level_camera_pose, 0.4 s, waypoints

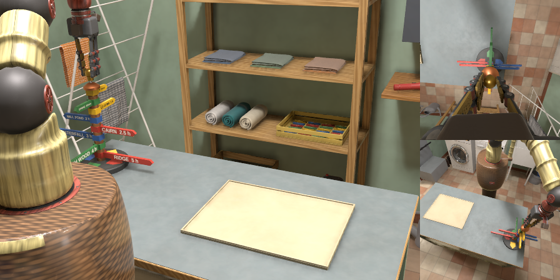R -433 438 1677, 0 100 0, -94 1 34, 30. Base. Camera 1619, -2 39 92, 100 4 0
R392609669500600500406501534030 B500500500

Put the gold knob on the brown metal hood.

R392611669501600500406501534026
